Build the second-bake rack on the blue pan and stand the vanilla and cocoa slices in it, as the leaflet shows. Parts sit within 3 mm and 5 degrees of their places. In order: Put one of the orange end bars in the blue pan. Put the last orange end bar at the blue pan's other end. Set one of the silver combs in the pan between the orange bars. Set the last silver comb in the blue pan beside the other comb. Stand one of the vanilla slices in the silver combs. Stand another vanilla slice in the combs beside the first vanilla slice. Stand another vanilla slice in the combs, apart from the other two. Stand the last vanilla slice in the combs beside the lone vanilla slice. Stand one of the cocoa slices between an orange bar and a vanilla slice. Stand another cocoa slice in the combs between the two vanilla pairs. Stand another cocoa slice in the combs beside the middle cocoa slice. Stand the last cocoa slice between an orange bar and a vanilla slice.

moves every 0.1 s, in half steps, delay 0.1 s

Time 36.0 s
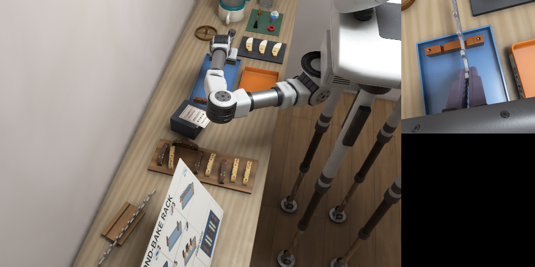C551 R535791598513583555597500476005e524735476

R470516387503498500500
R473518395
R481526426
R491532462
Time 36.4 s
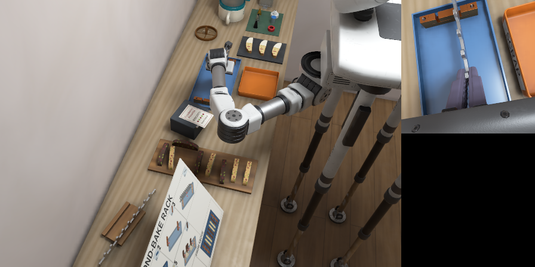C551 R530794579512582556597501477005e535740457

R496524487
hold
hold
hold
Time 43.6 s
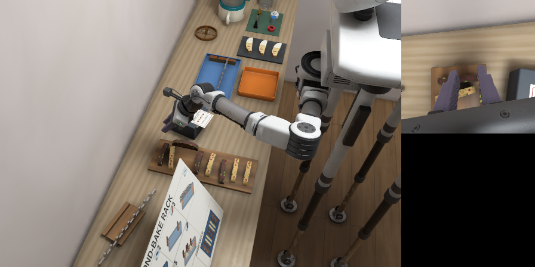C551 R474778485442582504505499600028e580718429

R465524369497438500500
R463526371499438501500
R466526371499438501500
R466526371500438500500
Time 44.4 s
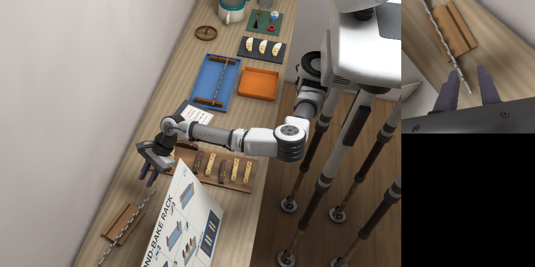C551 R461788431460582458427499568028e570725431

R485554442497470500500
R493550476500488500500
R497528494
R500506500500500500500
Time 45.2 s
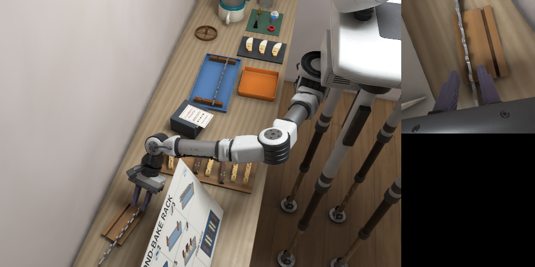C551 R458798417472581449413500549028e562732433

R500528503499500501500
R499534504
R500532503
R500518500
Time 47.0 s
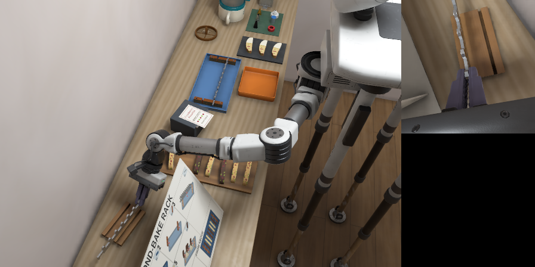C551 R459794420469581450415500552005e564729433

R560456607500538500500e561452485
R561456608500538500500
R561458611500538500500
R560458610501540499500e550500482
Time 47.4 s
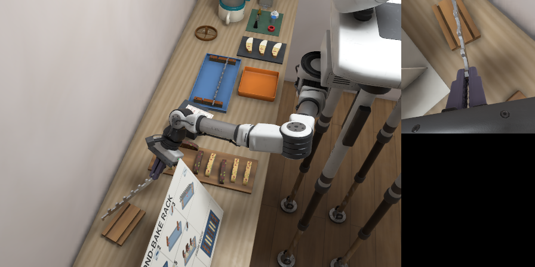C551 R470784441457580459430500571005e576719430

R561458608501542499500e547508482
R560458604500544500500e547496488
R560456601500548500500
R558456600500552500500
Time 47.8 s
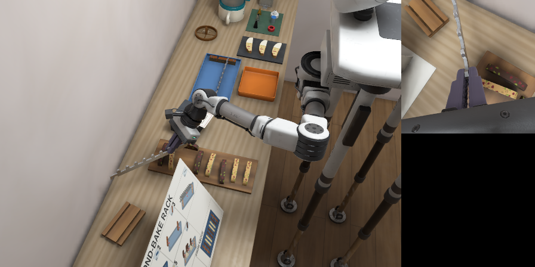C551 R482776463448581472453500588005e586717427

R558456594500556500500
R557458593501560501500
R557460593503562500500
R551468598501562499500
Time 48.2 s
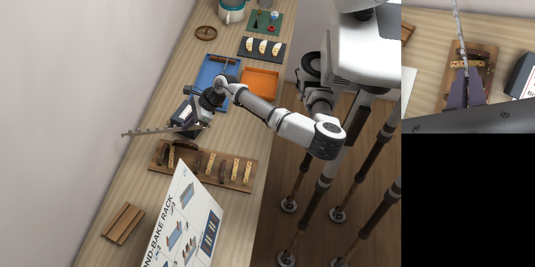C551 R494767482441581493489500599005e596715426

R546478604500562500500
R536494614501562501500
R527506619503560500500
R517518626503560500500
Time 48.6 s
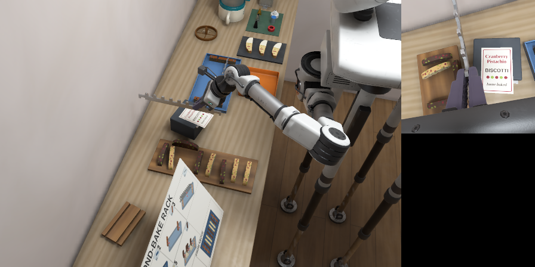C551 R503763503444581518531500595005e596719425

R513528630500560500500
R511534632501562501500
R513534630501560501500
R513534630503560500500
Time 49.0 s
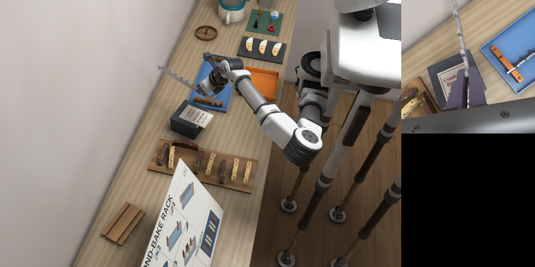C551 R506768529457581540568500573005e578725428

R514534629500560500500
R516534627500558500500
R520534626501556501500
R526536623503554500500
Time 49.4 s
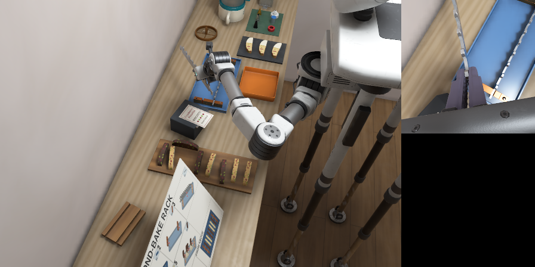C551 R509775555477581554592500539005e554731439

R531538621503552500500
R537540618500548500500
R541540616500546500500
R545540615501544501500
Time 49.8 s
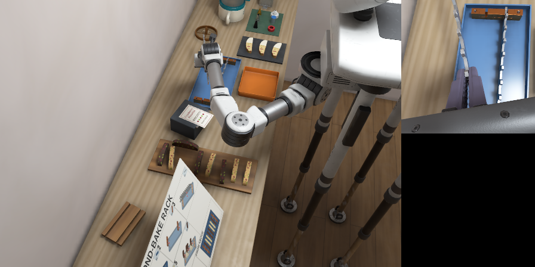C551 R515783580498580559600500503005e535738457

R544538605501540501500
R529524567501526501500
R511508526
hold
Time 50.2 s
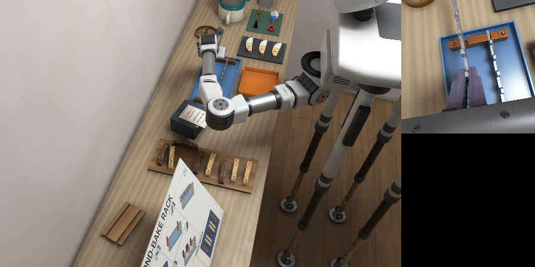C551 R523790601514581557597500476005e524744477

hold
hold
R489506460
R478512421
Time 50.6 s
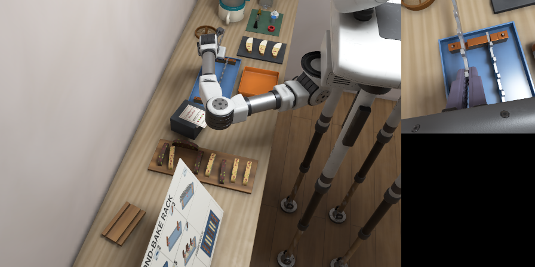C551 R523790601514580558597501476005e524744477

R473514395500500497500
R476514398
R476516401
R478518409
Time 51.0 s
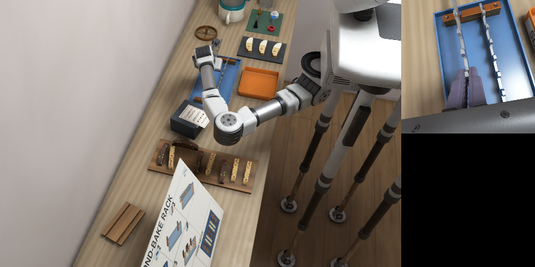C551 R518793583514580558597500476005e532748461

R485524436
R492530469
R497522491
hold
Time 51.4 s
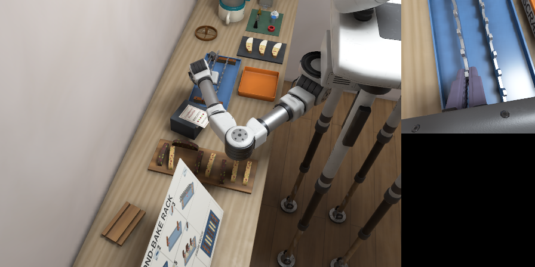C551 R515798569515580558597500476005e540752451

R500500500
hold
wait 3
R501498501
hold
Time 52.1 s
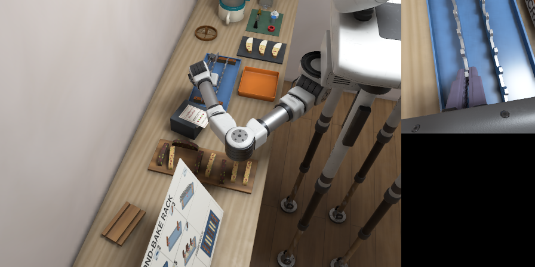C551 R515799569515581557597499476005e540753451

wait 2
R499502501
R500506500
R500510500
R500510500
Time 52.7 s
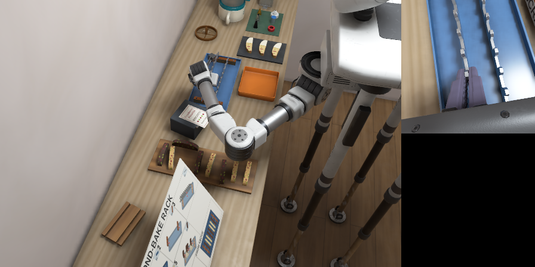C551 R515799569515581557597499476005e539753451

R500510500
R500510500
R500510500
R500510500
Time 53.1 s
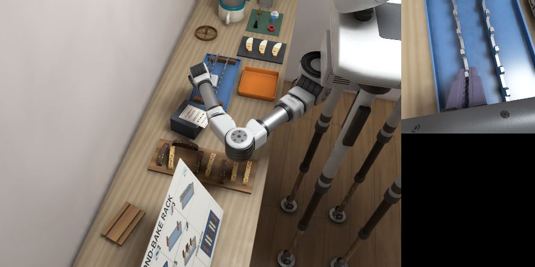C551 R515802569515581557597499476005e540754451

R500510500
R500510500
R500510500
R500510500
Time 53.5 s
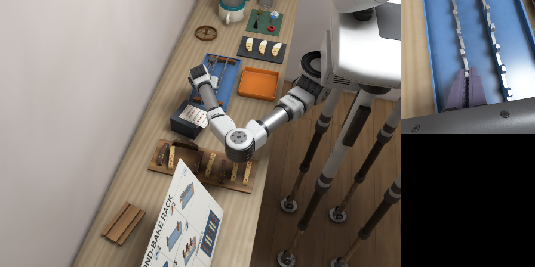C551 R515804569515581557597499476005e540755451

R499508499
hold
R500500500
hold
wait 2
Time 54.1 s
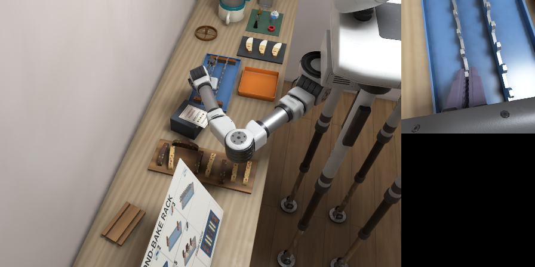C551 R515805569515580558597499476005e540756451

hold
hold
R500500500500500500513
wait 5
R500488497500500500508
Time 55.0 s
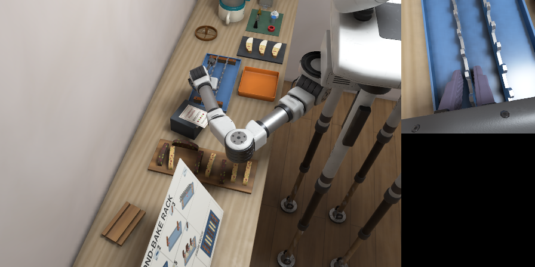C551 R515805569515580558597500476018e540756452

R500458494
R497428480499494501540
R491412450496486501540
R485412422493478501540
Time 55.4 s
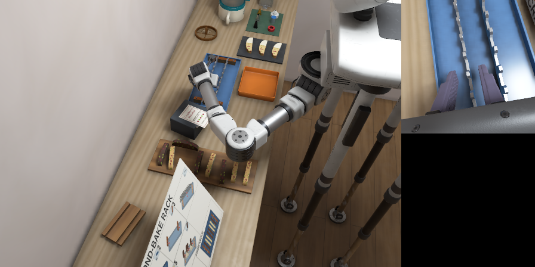C551 R515797568514581557597500477039e541752450

R483414405493476501540
R483418399493476499540
R484422398493476499538
R486422397493476499500
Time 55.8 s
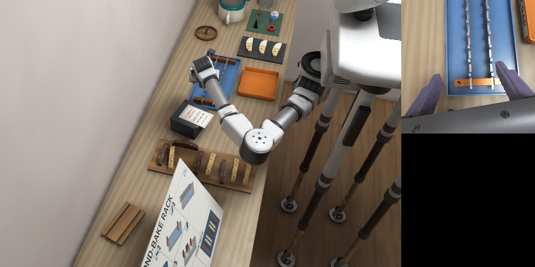C551 R512780550504583555600500493086e553740439

R484422395493476499500
R483422397493474499500
R483422397493474499500
R483422397493476499500
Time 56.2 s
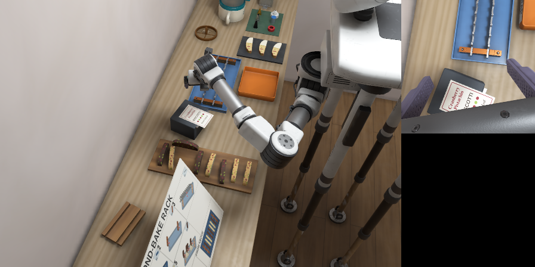C551 R509764529495586551599499511110e568732430

R484422395493476499500
R483422397492476497500
R483422397492476497500
R483422397493476499500
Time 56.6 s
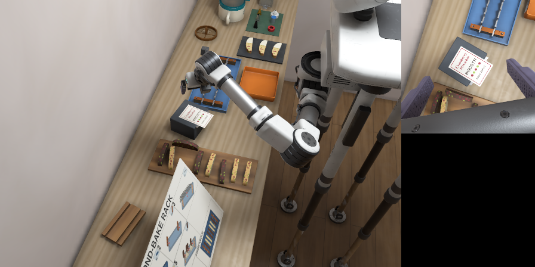C551 R506748507488588545596499528110e580724427

R484424395492476500500
R484440392492476500500
R483478391493474499500e537480498
R484508404494478497500
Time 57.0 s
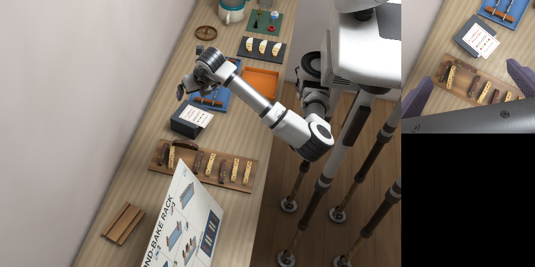C551 R503733486482591538590500544110e587717427

R492514443
R497506480
hold
hold
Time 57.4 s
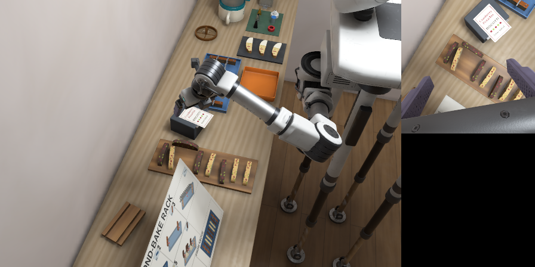C551 R501734473479592534585500552110e592717426

B497499500
R499500501500498500500 B488495500
B473488501
B459481501
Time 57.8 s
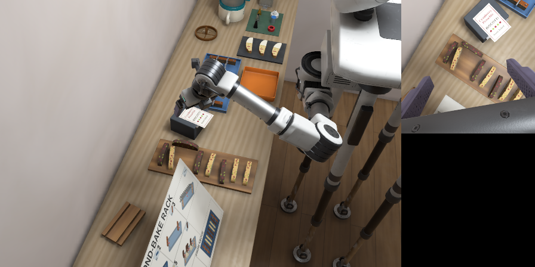C551 R502734473479592534585500553110e593716427

B451478501
R504498501 B452478501
B461482501
B475488501
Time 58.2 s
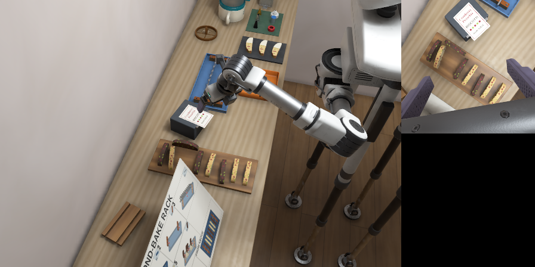C551 R522734478479592534585500553110e612716431

hold
hold
hold
hold
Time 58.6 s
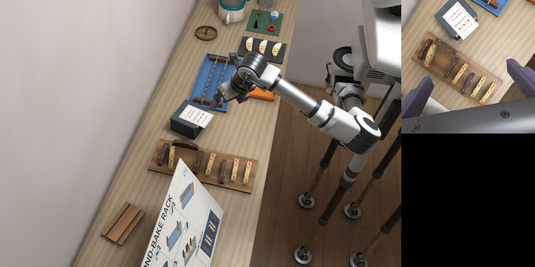C551 R529734479479592534585500553110e619716433

hold
hold
hold
hold
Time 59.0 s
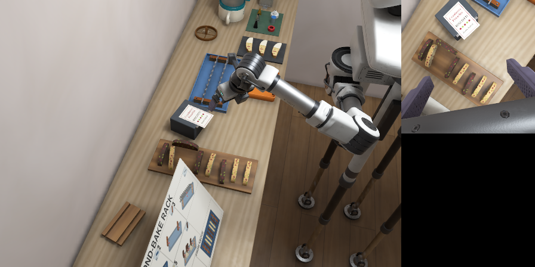C551 R528734479479592534585500553110e619716433

hold
R483502489500476500460
R471508478500454500460
R472524477500440500460
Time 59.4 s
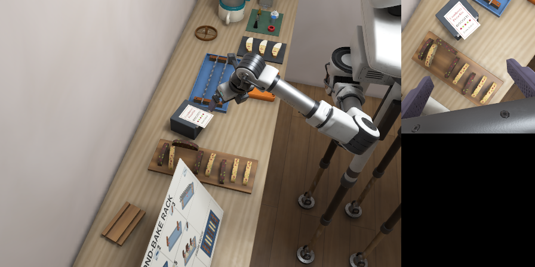C551 R527734479477592533582500558110e619716433

R482540484500440500460
R486552489500440500460
R487554487499440501460e520494500
R489552489499440501462e509504497
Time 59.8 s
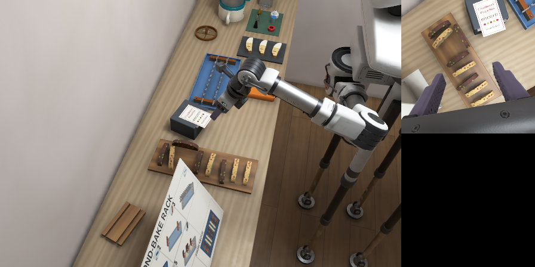C551 R523741475466592521551499586070e624712434

R490552487500440500500e501502499
R490552487500442500500e493508499
R492554489500440500500e489506500
R492554489500440500500e483506500
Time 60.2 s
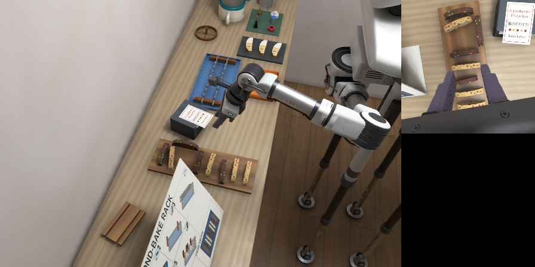C551 R520752472461592505512500599032e625712434

R493552487500440500500e475510500
R494552489500440500500e469508502
R494552489500440500500e466498508
R494552489497440500500e460500508
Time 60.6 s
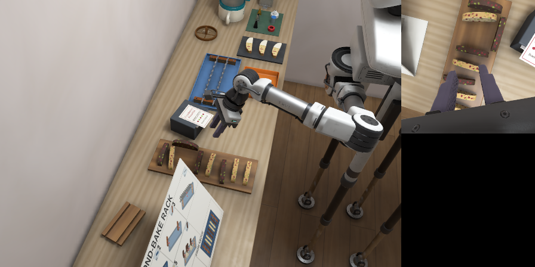C551 R519763470462592489471499596032e621715433

R496552487497440500500e455522502
R496554490500440500500e452528502
R497554491500440500500
R497552491500440500500
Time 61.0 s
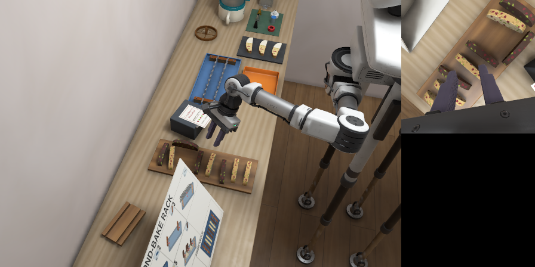C551 R518774468470592474435500576032e612717434

R497550491500440500500
R499552493500442500500
R499556493500448500500
R499564496500464500500
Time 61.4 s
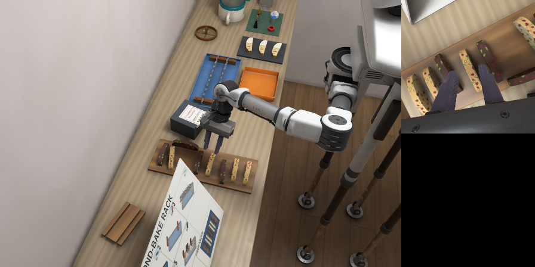C551 R518785466484592465410500543032e602719437

R500566497500480500500
R500544500
hold
hold
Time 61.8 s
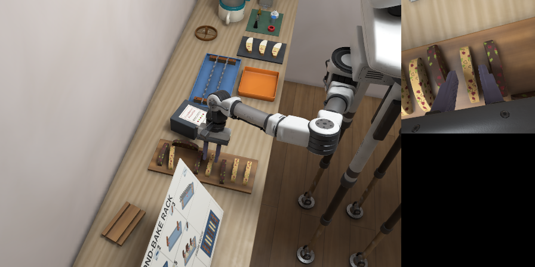C551 R518796465490592462403500526032e597725438

hold
R500500500
R503510500
R503524500499502501500
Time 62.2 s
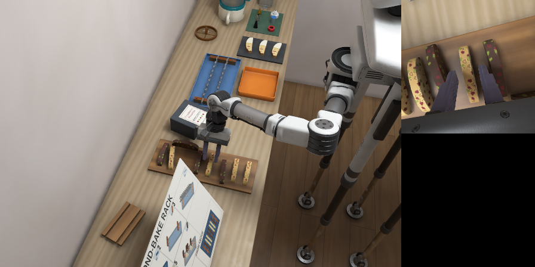C551 R518797466490592462403500526032e597725438

R503536500
R503538500
R501528501
R501514501
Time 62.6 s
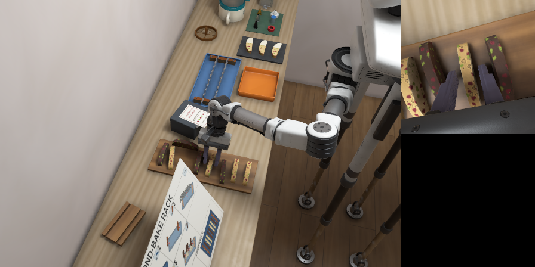C551 R518803465489592462404500527032e596728437

hold
hold
R500500500500500500481
hold
hold
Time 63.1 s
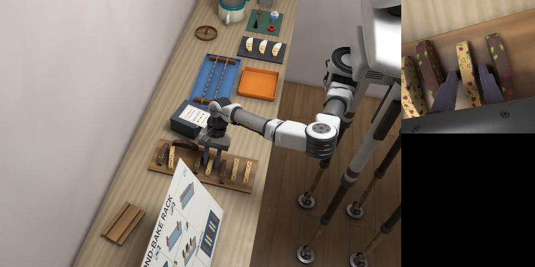C551 R518804466489592462404500527032e596729437

hold
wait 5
R499500499
hold
hold
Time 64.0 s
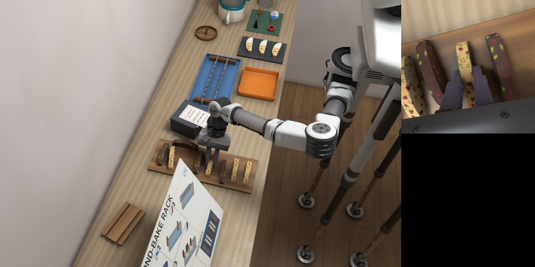C551 R518804466489592462404500527016e596729437

hold
R500458500
R501420507500502500500
R502412542500514500500
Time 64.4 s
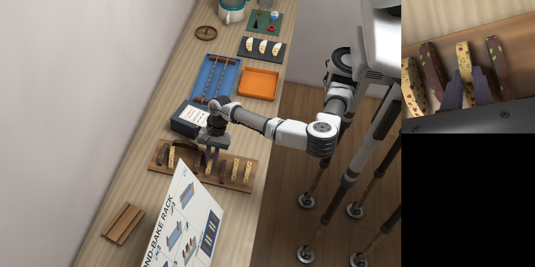C551 R518799465489592462404500527016e596727437

R506434581501528499500
R506450609500538500500
R507454616500540500500
R509458620500540500500
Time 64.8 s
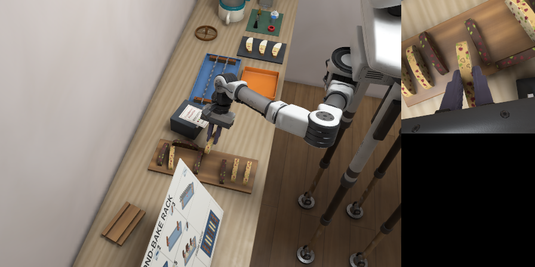C551 R519786482482592465411500546016e595719440

R507462622500542500500
R509472623500542500500e449492536
R509478623501540499500
R509486626501540499500
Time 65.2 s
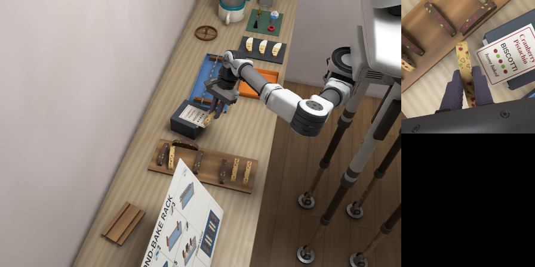C551 R520779507472592471428500569016e586715447

R510492627500542500500
R510496630500542500500
R508498629500540500500
R508502629501540499500
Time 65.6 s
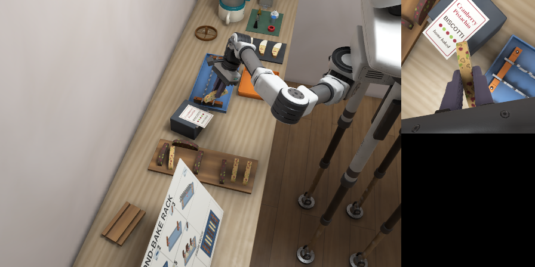C551 R522777533466592480450500587016e574714458

R510504627503540500500
R511508629501542501500
R513514627501542501500
R511522626500542500500
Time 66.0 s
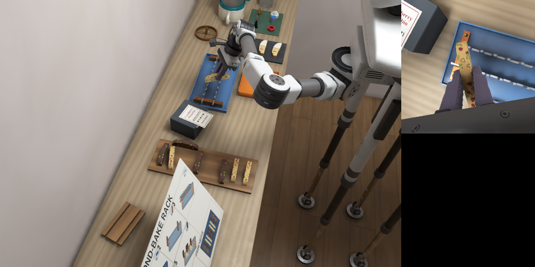C551 R524778559461592491477500597016e561715473

R511526626501540499500
R511530626501540499500
R511534623501540501500
R510538613501538501500
